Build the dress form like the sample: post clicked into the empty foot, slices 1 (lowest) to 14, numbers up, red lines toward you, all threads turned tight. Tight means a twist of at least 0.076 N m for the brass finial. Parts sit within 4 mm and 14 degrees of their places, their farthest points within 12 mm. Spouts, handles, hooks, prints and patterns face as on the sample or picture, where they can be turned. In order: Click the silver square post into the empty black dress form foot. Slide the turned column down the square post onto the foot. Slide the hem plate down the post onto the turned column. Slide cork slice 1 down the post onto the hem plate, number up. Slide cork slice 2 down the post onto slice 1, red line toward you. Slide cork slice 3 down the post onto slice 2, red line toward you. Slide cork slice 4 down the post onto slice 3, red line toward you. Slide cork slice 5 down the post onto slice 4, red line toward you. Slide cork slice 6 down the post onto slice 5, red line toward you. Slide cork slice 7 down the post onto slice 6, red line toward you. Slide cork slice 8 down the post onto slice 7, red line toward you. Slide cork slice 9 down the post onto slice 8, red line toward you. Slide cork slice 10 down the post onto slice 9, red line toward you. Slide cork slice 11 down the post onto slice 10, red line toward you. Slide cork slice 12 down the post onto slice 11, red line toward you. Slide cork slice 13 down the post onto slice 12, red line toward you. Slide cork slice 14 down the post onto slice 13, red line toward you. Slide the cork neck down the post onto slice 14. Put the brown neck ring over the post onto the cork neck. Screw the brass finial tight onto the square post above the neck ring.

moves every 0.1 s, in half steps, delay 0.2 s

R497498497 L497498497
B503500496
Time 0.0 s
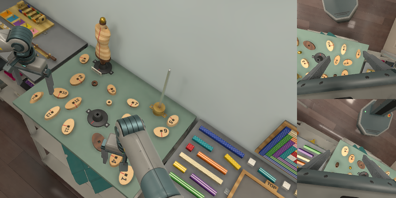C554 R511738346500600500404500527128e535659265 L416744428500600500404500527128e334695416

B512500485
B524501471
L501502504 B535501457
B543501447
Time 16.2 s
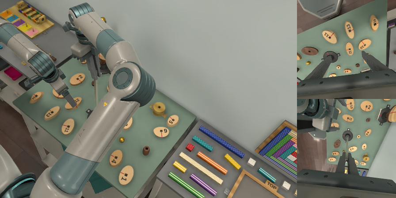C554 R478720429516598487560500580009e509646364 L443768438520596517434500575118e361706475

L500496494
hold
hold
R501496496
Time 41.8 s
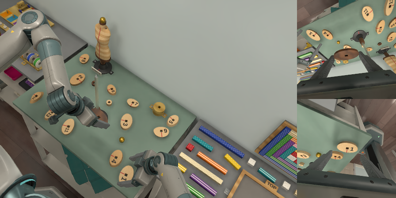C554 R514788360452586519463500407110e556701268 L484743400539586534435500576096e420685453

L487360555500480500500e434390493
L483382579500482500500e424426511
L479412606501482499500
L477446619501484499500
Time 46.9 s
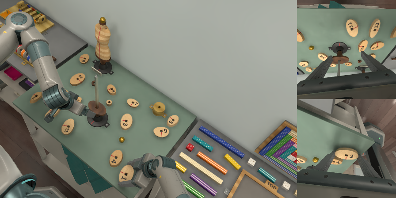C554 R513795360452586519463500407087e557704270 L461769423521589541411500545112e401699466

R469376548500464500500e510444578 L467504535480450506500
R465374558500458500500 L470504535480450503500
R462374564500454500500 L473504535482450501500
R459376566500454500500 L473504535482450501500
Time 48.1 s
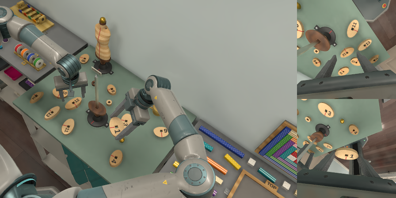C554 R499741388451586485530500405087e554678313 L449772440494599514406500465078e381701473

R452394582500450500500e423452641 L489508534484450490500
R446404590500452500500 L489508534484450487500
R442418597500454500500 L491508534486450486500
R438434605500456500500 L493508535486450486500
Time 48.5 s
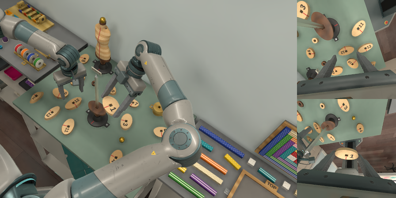C554 R492723400457586472554500416087e545669334 L447774445497600504419500441078e372704474

R436454606500460500500 L493508535487450484500
R440476599500466500500e381488627 L493510535489450486500
R449492585500472500500e389492604 L494510534490450484500
R462500564503480500500e414496578 L496510533492450483500
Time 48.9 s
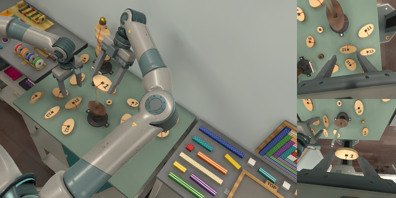C554 R482713419465585461574500433087e525664362 L446776452505600496441500419078e360708475

R474504542503488500500 L497508534493450482500
L497508534493450482500e445516496
R494502508 L499508533494450480500e449514494
L500510534496450482500
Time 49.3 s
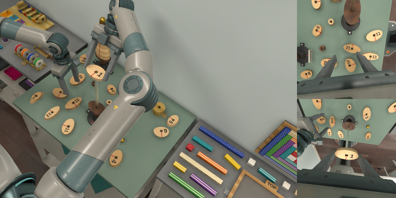C554 R477713428469586459580500440087e515663371 L446777457515599494462500408078e353710475

L499510535497450480500
R500498497 L499510535497450480500
L499510535500450480500
L500512537500450480500
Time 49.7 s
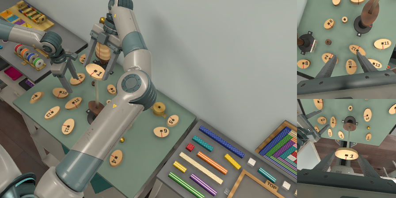C554 R477713429469586459580500440087e513663373 L445779462526597497488500401078e345713474

L501512535503450480500
L501510538504450482500
L501510538506450480500
L501510538507450482500
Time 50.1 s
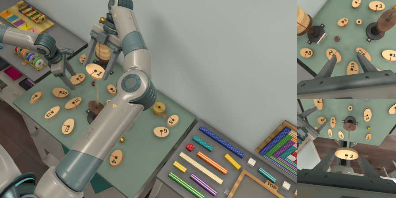C554 R477713429469586459580500440087e513663373 L445781469536593505516500401078e338716473

L501514538507450482500
L501514541509450483500e493524496
L503514542510450482500e499528496
L504512544511450483500e508530497
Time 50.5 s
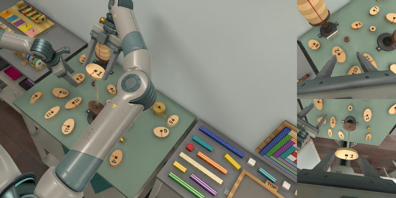C554 R477713429469586459580500440087e514663373 L446784475541589519542500409078e334720472

L503514542513452484500e514534497
L504512538511456486500e521530499
L503510534511462489500
L503506525509472492500
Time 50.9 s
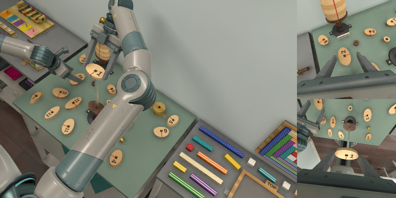C554 R477713429469586459580500440087e513663373 L446786482542584535564500423078e334724471

L501504518507480496500
hold
hold
L500498500501498499500
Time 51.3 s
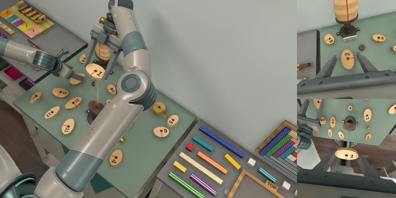C554 R477713429469586459580500440087e513663373 L446788487539580545575500434078e336728471

hold
hold
hold
hold
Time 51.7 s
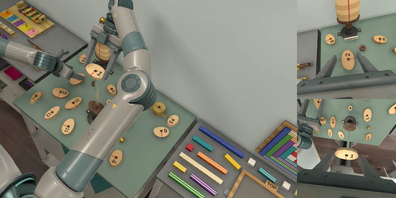C554 R477713429469586459580500440087e513663373 L446788487539580546576500435078e337728471

hold
R503498494 L503498497
hold
hold
L501496496
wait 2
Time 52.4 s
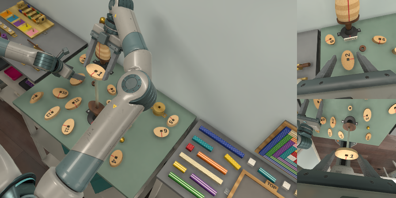C554 R477713429469586459580500440087e514663372 L447788487539580546576500435078e337728471

hold
R500508494 L500506497
R500516494 L500516497
R500526494 L500534497
R500532497 L501546496
R500544497 L500546497
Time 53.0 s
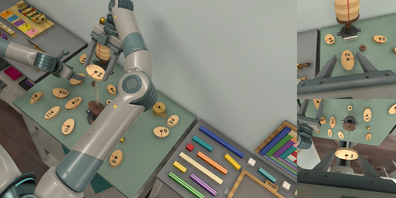C554 R477715428469586459580500440087e514664372 L447790487539580546576500435078e337730471

R500556497 L500538497
R500580497
R501604496 L500510497
R501624496
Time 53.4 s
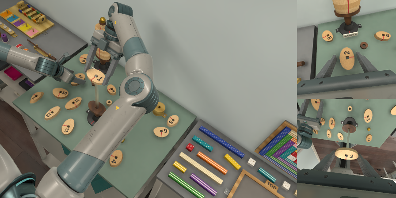C554 R477722428469586459580500440087e516667372 L447796487539580546576500435078e337733470

R501636496
R500640497
R500642497e510576516 L500498497
R500636497
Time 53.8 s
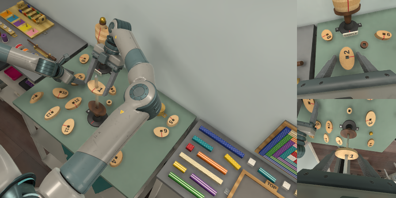C554 R477741428469586459580500440087e519676373 L447797487539580546576500435078e337734470

R500626497
R500608497
R500588497
R500564497
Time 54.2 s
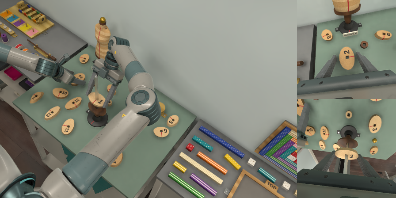C554 R477763428469586459580500440087e521687375 L447797487539580546576500435078e337734470

R500542497
R500522497
hold
hold
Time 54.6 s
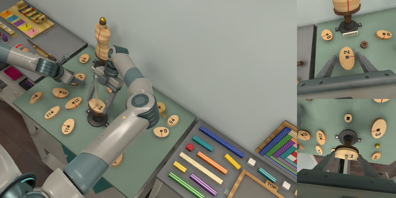C554 R477773428469586459580500440087e522695376 L447797487539580546576500435078e337734470

R500500497500500500518 L500498497500500500465
hold
hold
hold
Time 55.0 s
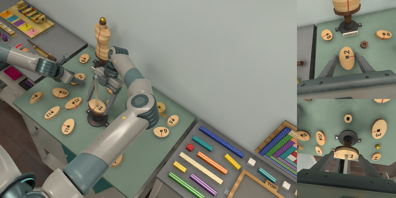C554 R477774428469586459580500440105e522695376 L447797487539580546576500435057e337734470

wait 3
R507490504 L500484497
R517484514 L501466496500502500500
R538478527500502500500 L510432490500512500500e499460510
R559478534501508499500 L517402480501524501500e496442513
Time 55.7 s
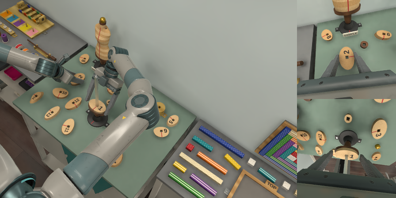C554 R477774429469586459580500440105e521695377 L447797487539580546576500435056e337734470

R568488526500520500500 L530380470500538500500e496430513
R566502513500534500500 L537370460500546500500e497428511
R558516499500544500500 L544370453500552500500e500426511
R551522492501548499500 L545372449500552500500
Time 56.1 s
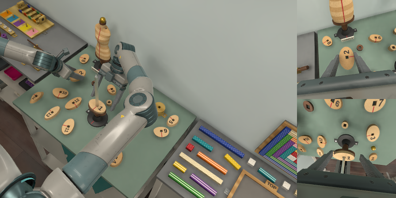C554 R484771434468586460578500437105e520695378 L449785485543580542569500428056e336726471

R544524487501550499500 L545380449500554500500
R540526486500550500505 L545384449500554500500
R538526485500550500500 L545386452500554500500
R538528485500550500500 L545388452499554499500
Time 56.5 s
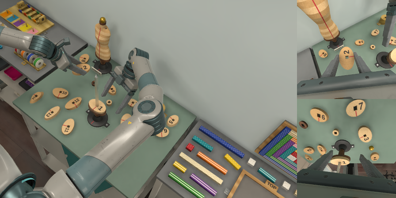C554 R493774433459586469560500420105e528697371 L456765478553580528547500412056e337715473

R537528483500550500500 L544390451499552499500
R535528485501552501500 L544390451499552499500
R535526485501552501500 L543390449501554499500e548452506
R537526483500552500500 L544392448501554499500
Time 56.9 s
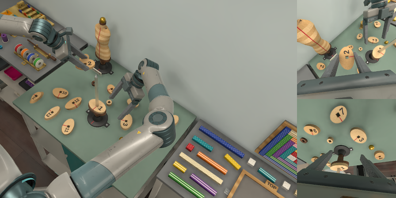C554 R499778431452586481536500407110e536699361 L463748471559580512520500402056e340707474

R537528483500550500500e538504439 L544392442501554499500
R537528483500548500500e534502444 L544396436500554500500
R535526485500542500500 L543400427500554500500
R531522486500536500500 L541406414500552500500
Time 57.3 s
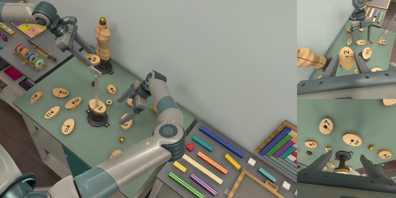C554 R504783429449586495509500400110e544699351 L469731463560580495491500400056e347700475

R524518487500526500500 L537422395500552500500
R517512492500518500500 L531438381500550500500
R510506493500510500500 L524462380500546500500
L516480391499540499500
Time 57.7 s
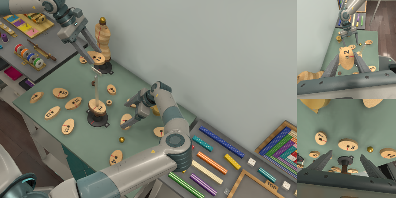C554 R510787427449586506488500401110e548699343 L476717451555580478463500407056e360693475

L507496414499528499500
L502502439499518499500
L499502465
L499500482
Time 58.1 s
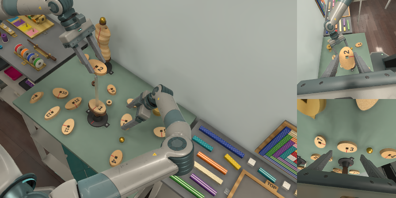C554 R511788426449586508483500401110e549700341 L479712433549580466443500418056e370691474

hold
hold
hold
hold
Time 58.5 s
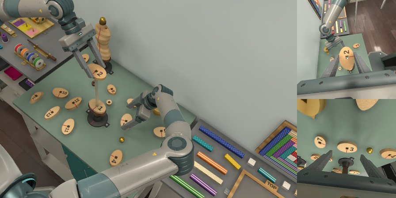C554 R511788427449586508483500401110e549700341 L479713429548580464440500420056e371692474

hold
R497498500
L497500500
hold
R497498500
L497498497
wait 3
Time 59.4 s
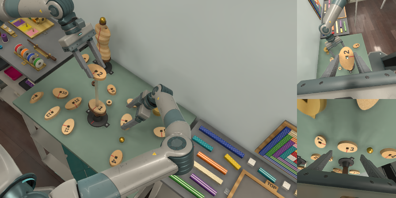C554 R511788427449586508483500401110e549700341 L479713429548580464440500420056e371692474

R497506497 L499506499
R497518497 L499514499
R497534497 L499524499
R497546497501502499500 L497530497
R499546499 L497540497
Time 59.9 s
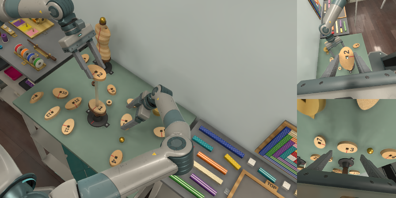C554 R511790427449586508484500401110e549700341 L479714429548580464440500420056e371693474

R497536497 L497554497
R499522499 L499576499e490542504
R499510499 L499598499
L499616499
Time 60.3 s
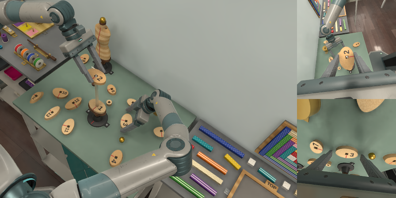C554 R511797427450586509483500402110e549704342 L479721429548580464440500420056e370696474

L499628499
L499634499
L499634499
L499628499
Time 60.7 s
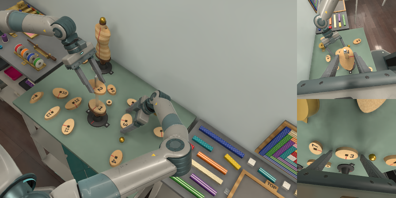C554 R511798427450586509483500402110e549705342 L479740429548580464440500420056e368705475

L499616499e492564494
L497600500e492552494
L497580500
L499558499
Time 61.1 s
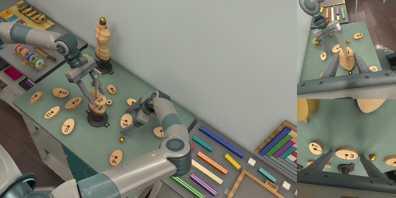C554 R511797427450586509483500402110e549705342 L479759429548580464440500420056e366717474

L499538499
L499520499
hold
hold
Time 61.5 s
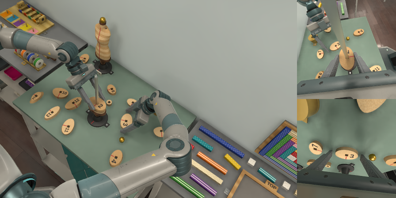C554 R511798427450586509483500402110e549705342 L479769429548580464440500420056e365723474

R499498499500500500475 L499500499500500500517
hold
hold
hold
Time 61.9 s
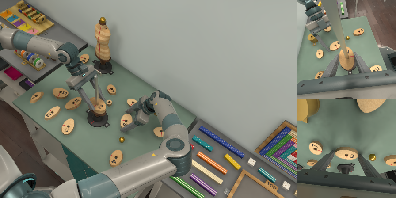C554 R511798427450586509483500402088e549705342 L479770429548580464440500420056e364724474

hold
hold
hold
hold
hold
